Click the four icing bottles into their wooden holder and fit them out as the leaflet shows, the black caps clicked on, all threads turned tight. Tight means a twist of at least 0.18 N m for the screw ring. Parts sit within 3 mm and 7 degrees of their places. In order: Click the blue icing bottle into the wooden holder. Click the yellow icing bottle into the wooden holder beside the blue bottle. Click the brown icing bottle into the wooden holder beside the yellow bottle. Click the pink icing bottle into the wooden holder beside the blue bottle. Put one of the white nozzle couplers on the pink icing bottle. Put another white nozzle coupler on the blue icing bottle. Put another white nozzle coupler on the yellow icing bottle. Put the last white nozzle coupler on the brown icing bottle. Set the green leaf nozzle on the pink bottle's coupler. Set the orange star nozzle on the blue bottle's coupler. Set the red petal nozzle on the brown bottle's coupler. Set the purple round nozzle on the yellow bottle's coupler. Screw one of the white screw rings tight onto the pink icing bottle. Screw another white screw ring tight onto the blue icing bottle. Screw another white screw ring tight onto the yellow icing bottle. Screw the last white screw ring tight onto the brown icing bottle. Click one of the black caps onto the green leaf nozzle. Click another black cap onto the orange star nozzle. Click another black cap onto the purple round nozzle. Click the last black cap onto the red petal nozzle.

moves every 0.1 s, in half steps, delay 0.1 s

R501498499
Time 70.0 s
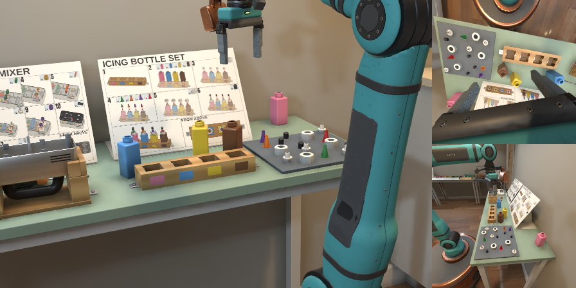C518 R513557594500600500427500432110

R487502496
R466506493
R429518486
R390532480500502500500
R360546474
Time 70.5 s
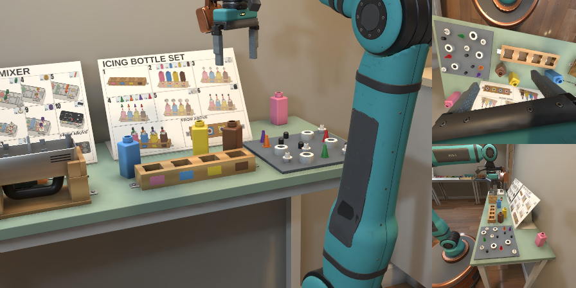C518 R509558593500600500427500432110

R343556472500504500500
R338562469501504501500
R335566469500506503460
R335568469500506503460
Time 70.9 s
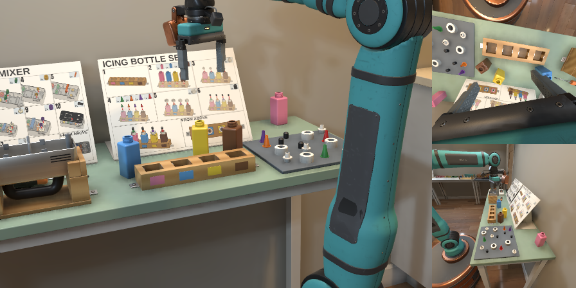C518 R482568589501600500426501433110

R335570469499506501460
R339574471499504501460
R345578470500504503476
R367578475
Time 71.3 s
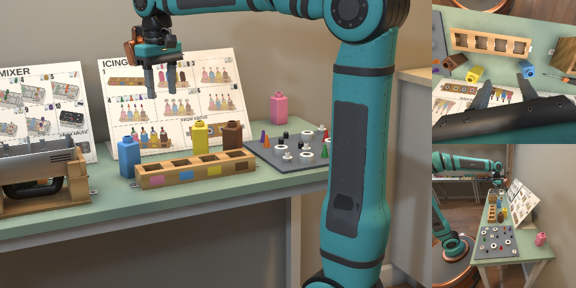C518 R456579585501600500424501435040

R396574480500504503500
R433562487
R466550493
R489536498
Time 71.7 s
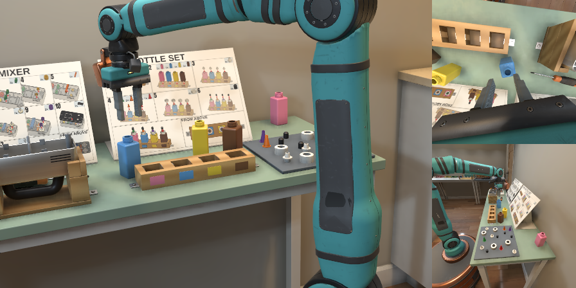C518 R440590582501600500423501436040

R499528499
R501520499
R501514499
hold
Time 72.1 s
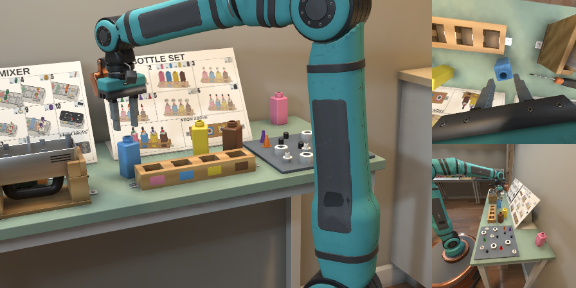C518 R439595582500600500423500437040

hold
R503500500
hold
hold
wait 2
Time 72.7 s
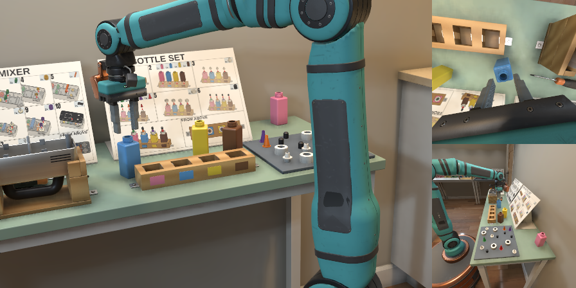C518 R439597582500600500423500437040

hold
R501496499
R504494498
hold
hold
R501498499
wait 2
R501510501
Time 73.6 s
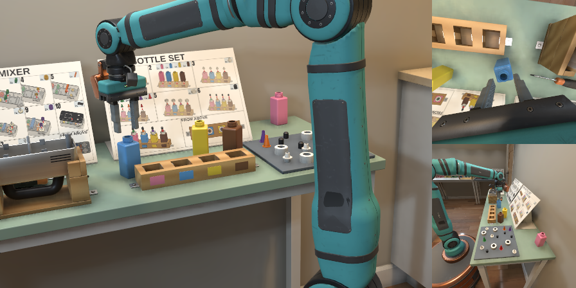C518 R439596582500600500423500437040

R501522501500498500500
R501532501
R501534501
R501530501
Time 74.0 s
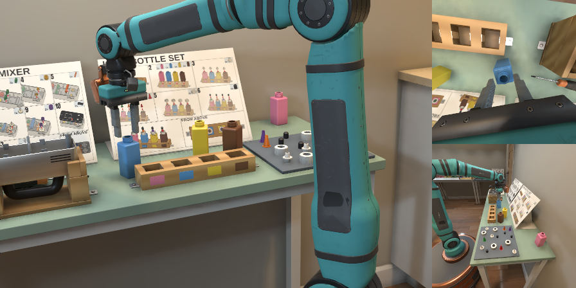C518 R439601582500600500423500436040

R503524500
R501514499
hold
hold
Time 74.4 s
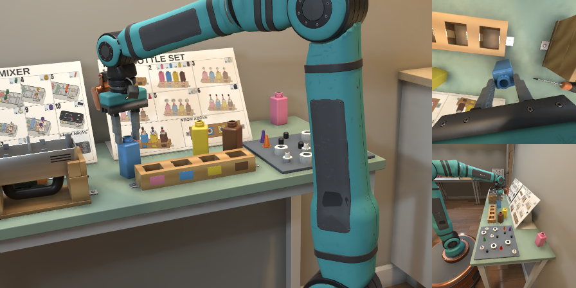C518 R439604582500600500423500436040

R501498499500500500460
hold
hold
hold
hold
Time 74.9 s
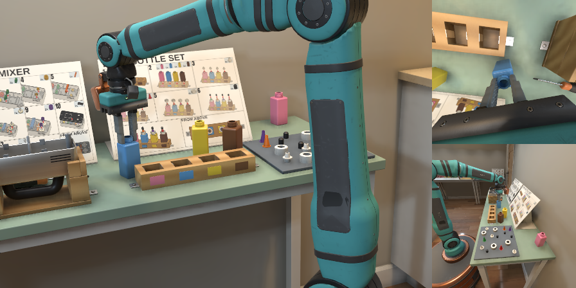C518 R439604582500600500423500436025

hold
R503476500
R503450500
R510418498500502500500
R521400495501506499500
R559402486500516494500
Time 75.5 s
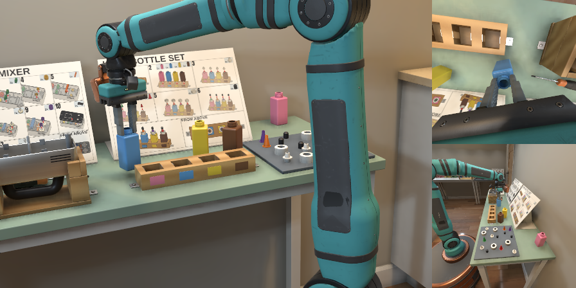C518 R439597582500600500423500436025

R598416479500526492500
R636442471497538489500
R650466467497542486500
R635494469495538487500
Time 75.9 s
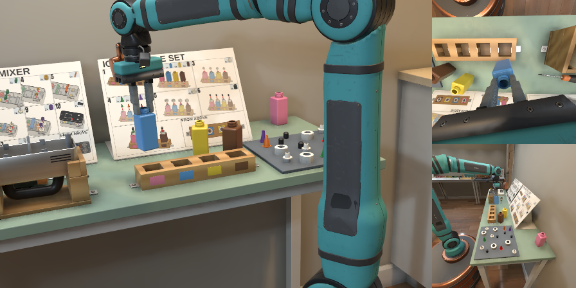C518 R454584579504600499414503448025

R604512476497528489500
R565524486497518492500
R532528492
R511526497
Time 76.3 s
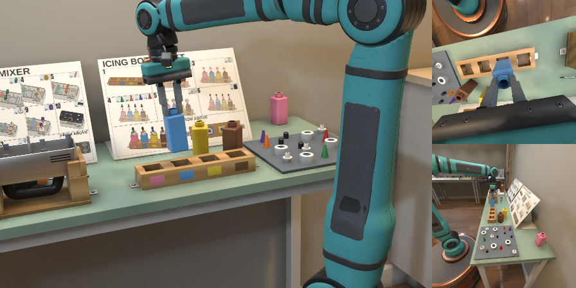C518 R470586575509599496408507462025

R504522498
R501516499
R501510499
R501506499
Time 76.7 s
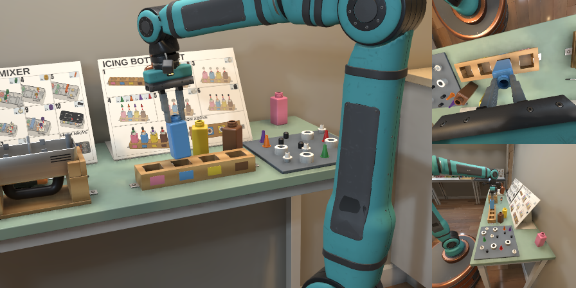C518 R471590575510599495407508463025

hold
hold
hold
R503502500503500500500
R503508500
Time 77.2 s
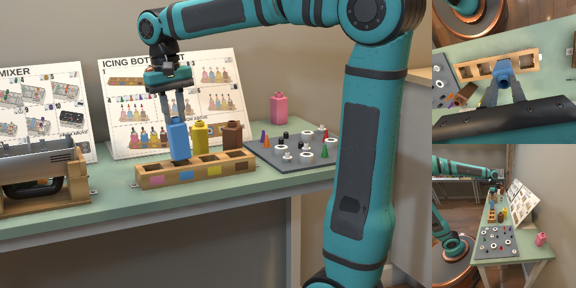C518 R471591575510599495407508463025

R503510500
R501510499
R499508499
R497506500
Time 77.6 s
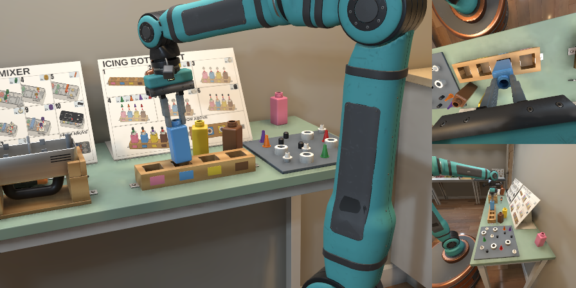C518 R471593575510599497407508463025

R497504500501500501500
R501506499503500506500
R510510495505500510500
R514514494506500514500
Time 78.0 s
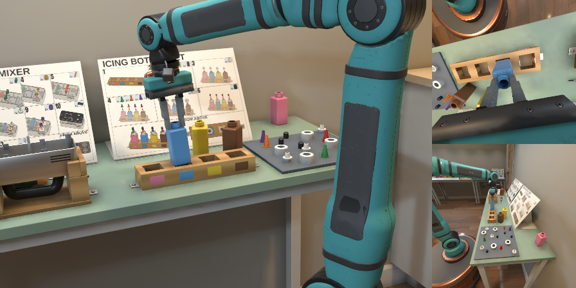C518 R471594575509600497407508463025

R511512494506500511500
hold
hold
hold
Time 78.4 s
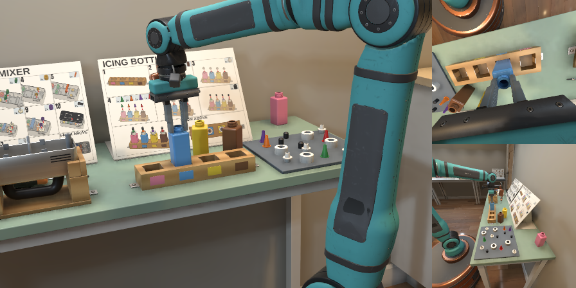C518 R472596575504600500407503463025

hold
R506514497502500504500
R508528497502500507500
R508540497
R506536497
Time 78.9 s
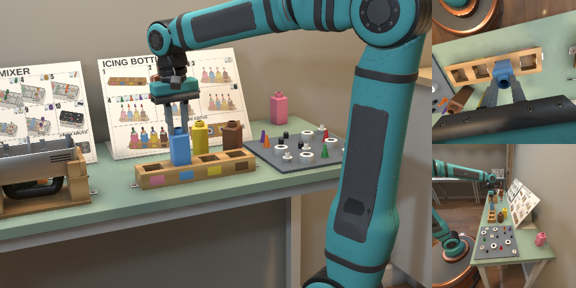C518 R472598574502600501407502463025

R503530497
R501524499
R501524499
hold
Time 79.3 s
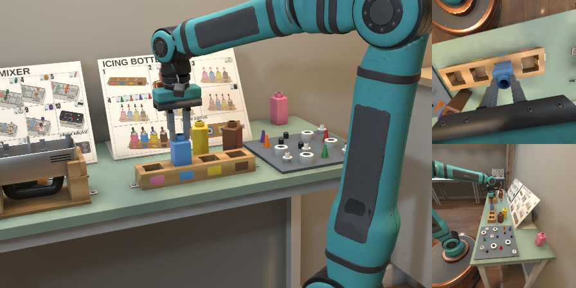C518 R473601574500600501407500463025

hold
R501508499
R501494499
R501492499
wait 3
R501492499501500499512
hold
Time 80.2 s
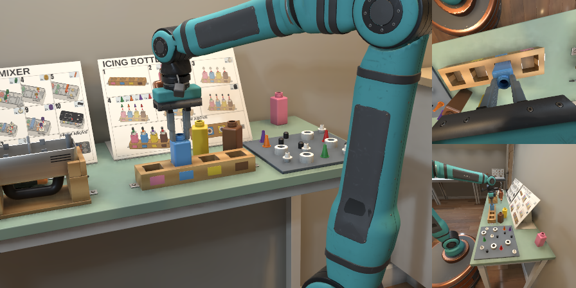C518 R473601574500600501407500463025

hold
hold
hold
hold
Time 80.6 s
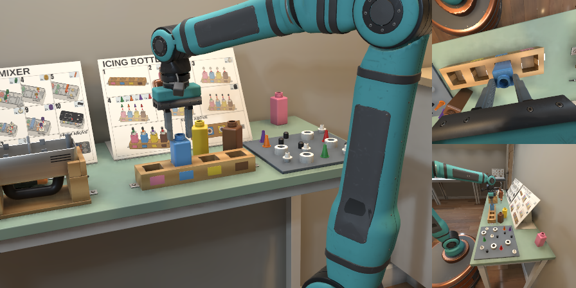C518 R473601574501600501407501463037

R503482500
R504464504500502500500
R510454528500506500500
R518454557500514500500
R529460601500526500500
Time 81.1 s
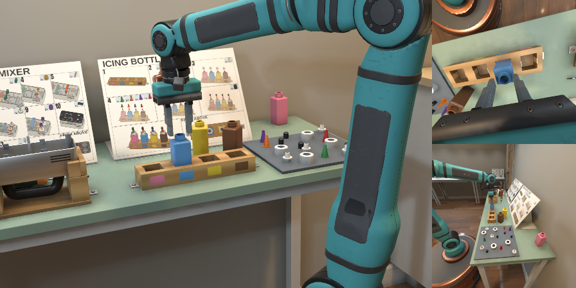C518 R473597575500600501407501464037

R539466632499538501503
R544472650499544501500
R545482651500544500500
R539494629500538500500
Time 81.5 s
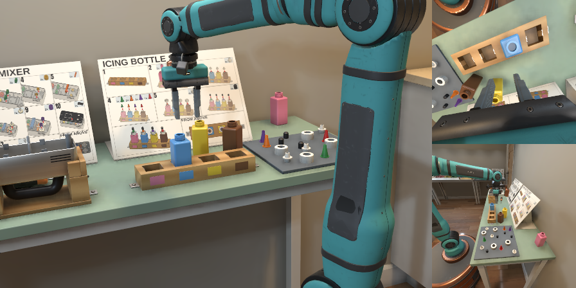C518 R478591593500600500402500480040

R531508599501528499500
R519518559
R510524528501508499500
R505524507
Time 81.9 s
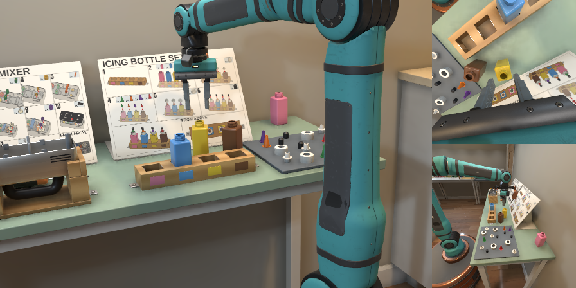C518 R484591611500600500400500498040

R503522500
R501518499
R501512499
R501508499
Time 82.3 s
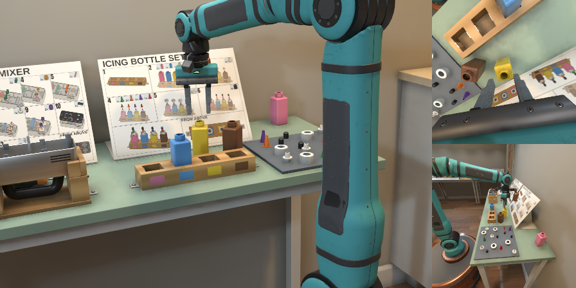C518 R484595612500600500400500499040

R501502499
hold
hold
R500508497
R500520497
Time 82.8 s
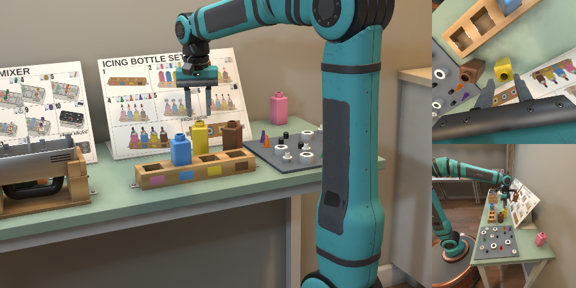C518 R484597612500600500400500499040

R501532496
R501534499
R501528499
R501522499
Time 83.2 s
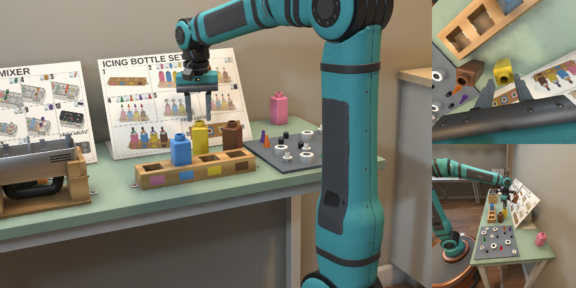C518 R484601612501600500400501499040

R501512499
hold
hold
R501498499500500500460
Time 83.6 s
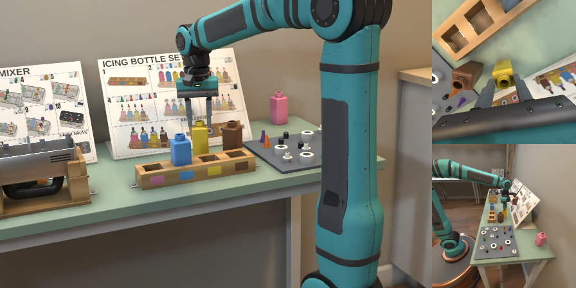C518 R484604612501600500400501499040

hold
hold
hold
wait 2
R501476493499498501500
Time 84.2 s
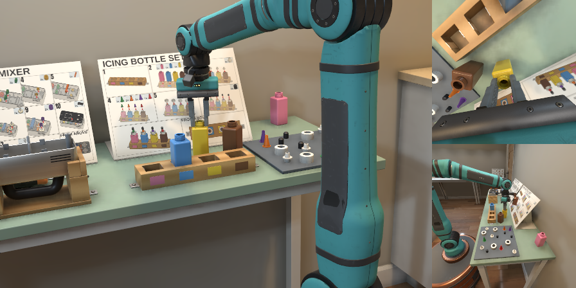C518 R484604612501600500400501499025

R505452483499494501500
R512420449496482504500
R522404411495472506500
R529408377490460507500
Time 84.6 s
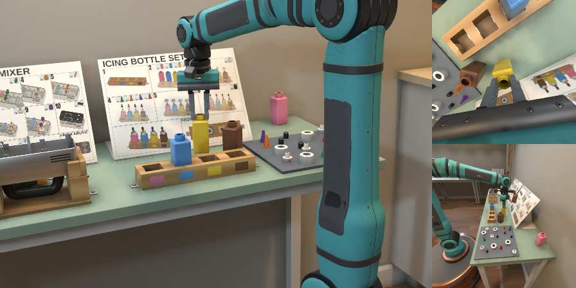C518 R485597609499600499400499494025

R534424360488454508500
R531454370489458506500
R526480396490468505500
R516504436494480503500
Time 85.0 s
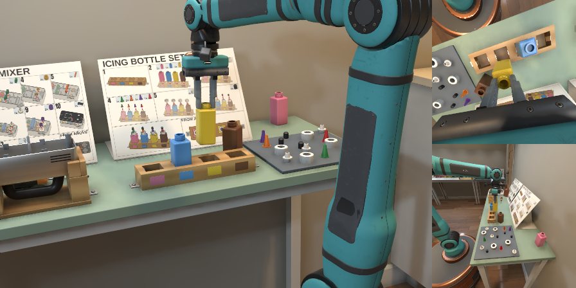C518 R490585586496600493405494470025

R509518467
R502522489
R501522496
R503516497
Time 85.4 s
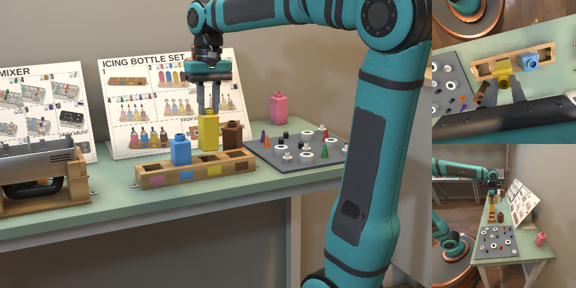C518 R491589582496600491406493466025

R503510497
R501504499
hold
hold
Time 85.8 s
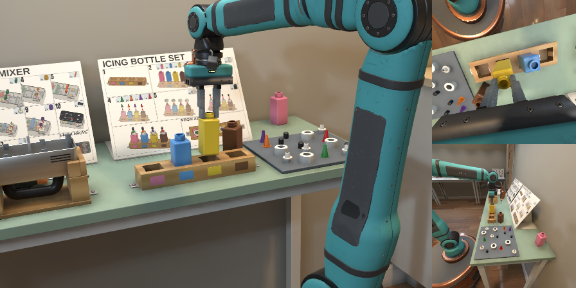C518 R491590582496600491406493466025

R501498499
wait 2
R501502499
R500506497
R501510499
R501510499
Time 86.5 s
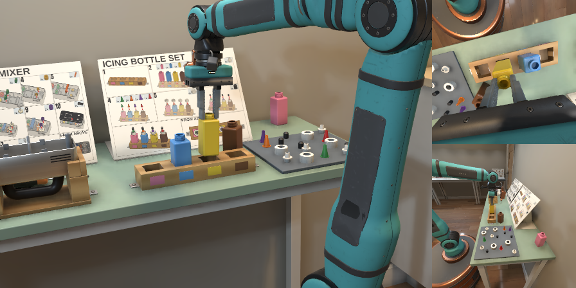C518 R491591582496600491406493466025

R501508501
R503506503
R501504501501500499500
R501506496506500497500
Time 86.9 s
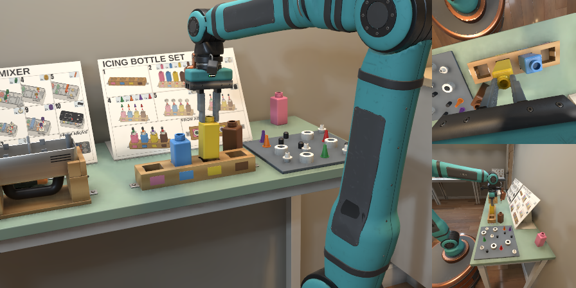C518 R491593583496600491406493466025

R498510490510500495500
R497514486513500495500
R497512489511500497500
hold
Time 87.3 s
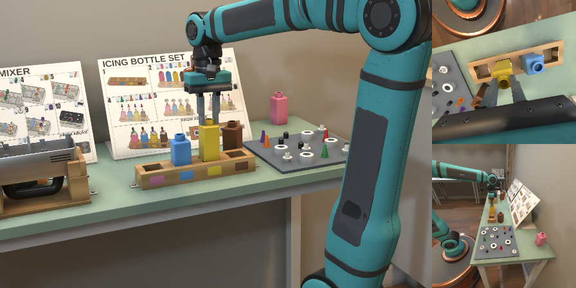C518 R491595582498600495406497466025

hold
hold
hold
R501514496503500497500
R498528493506500497500
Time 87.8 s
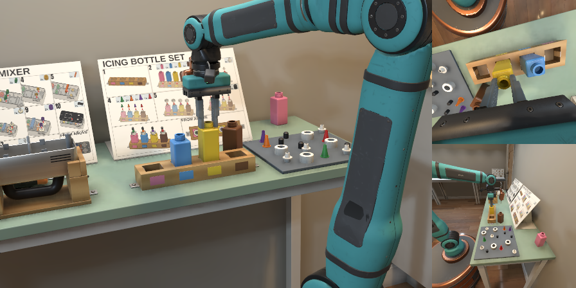C518 R491596581499600498406498466025

R498540493
R500538494504500498500
R500530497
R501524499
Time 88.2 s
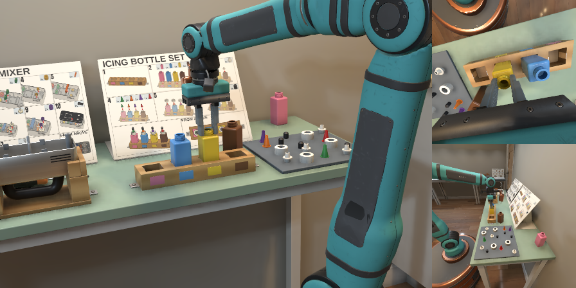C518 R490601580501600500406501466025

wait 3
R501508499
R500494497
R500492497
hold
hold
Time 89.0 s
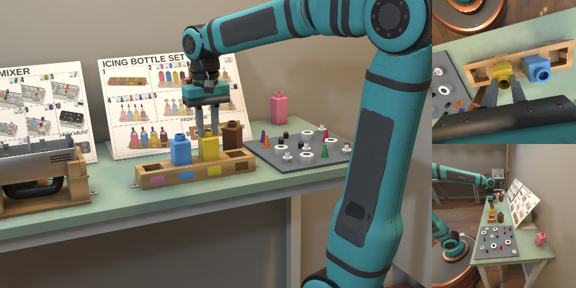C518 R490601580500600501406501466025

hold
R503492497499500499511
hold
R501494499
hold
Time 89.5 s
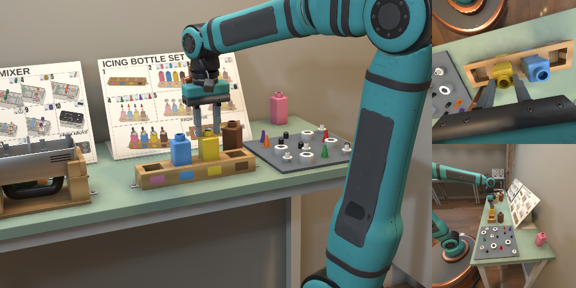C518 R490601580501600500406501466036

hold
hold
R501482499
R503466503501498501500
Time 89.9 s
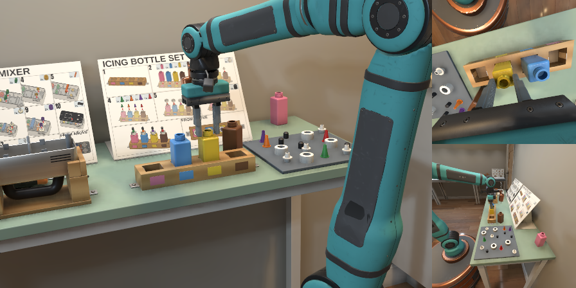C518 R490601580501600500406501466036

R513454518501488501500
R526456540501472501500
R542462572500450500500
R556468598500430500504
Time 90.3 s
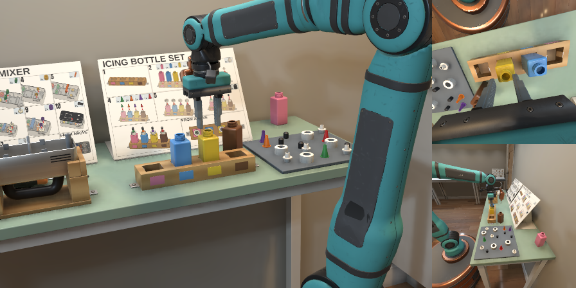C518 R492594584500600501409501458036

R565472612500416500500
R566480611500410500500
R556492593500420500500
R544504571500436500500
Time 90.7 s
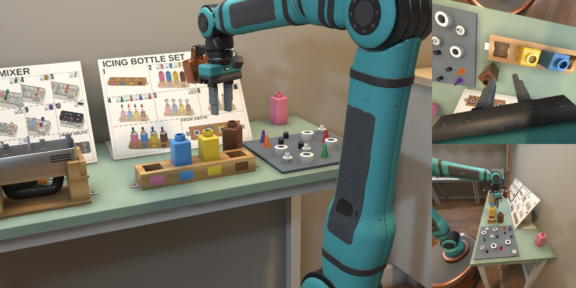C518 R501591599500600500432500427036

R526516543500460500500
R514522521
R506524505
R501522499501498499500
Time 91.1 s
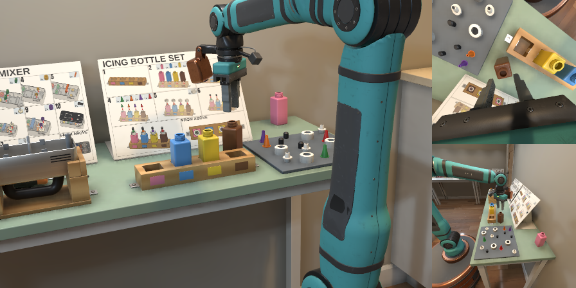C518 R506593608500600500456499410040

R500516497
R500512497
hold
hold
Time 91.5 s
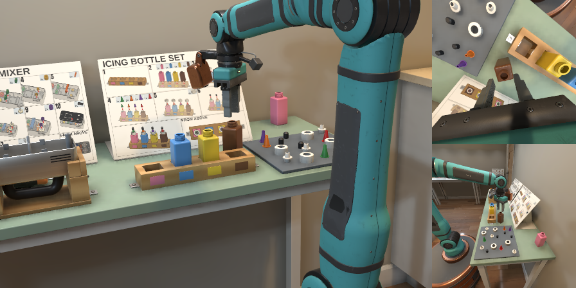C518 R506596608500600500456500410040

hold
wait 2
R501510499
R501522499
R501532499
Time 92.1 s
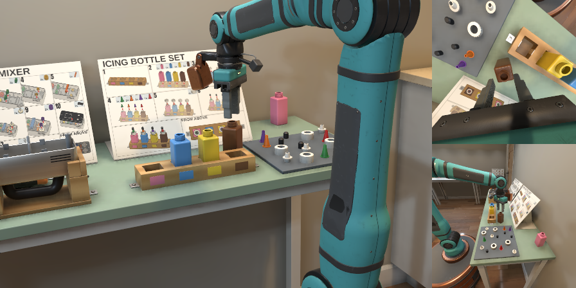C518 R506598608500600500456500410040

R499534499
R499528499
R500522497
R501512499
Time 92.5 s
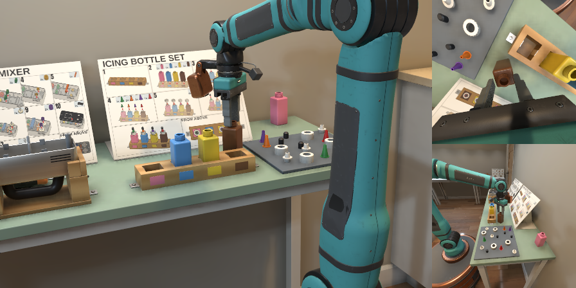C518 R506603608500600500456500410040

hold
hold
R501500499500500500460
hold
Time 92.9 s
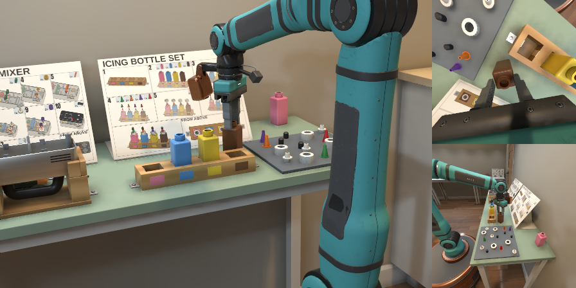C518 R506604608500600500456500410040

hold
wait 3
R500474497
R500450497
R500420497
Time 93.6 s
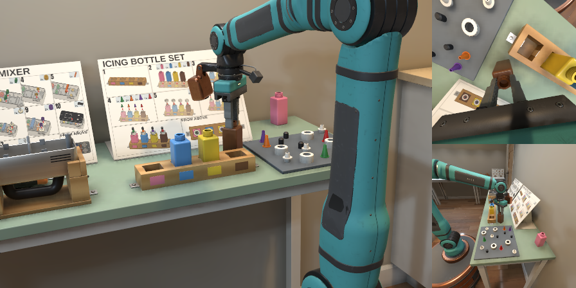C518 R506603608500600500456500410025

R501404496500502500500
R504412481500508500500
R507430463497520500500
R511452429496540499500
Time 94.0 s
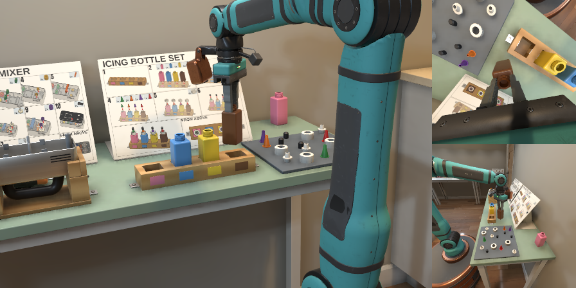C518 R506591608500600500455500411025

R513468403493562499500
R513484400490578499500
R511500415489586500500
R506512446487582502500
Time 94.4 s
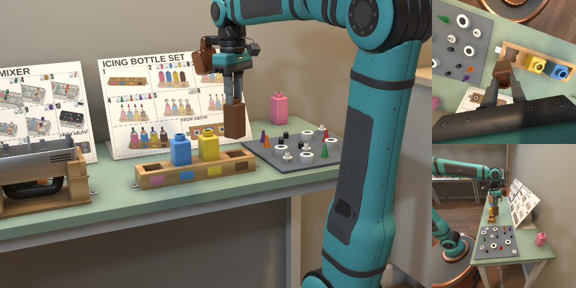C518 R508585595500600497432498427025

R502522472489572503500
R500522489493550502500
R501522496496528502500
R501516499
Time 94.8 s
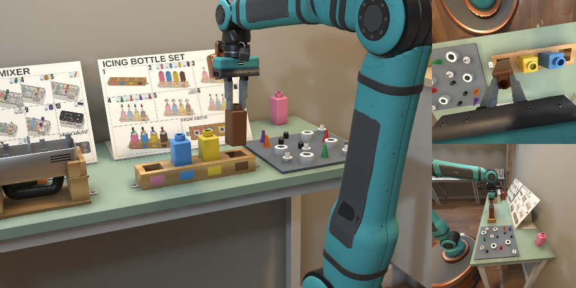C518 R508588589496600491408493461025

R501512499
hold
hold
hold
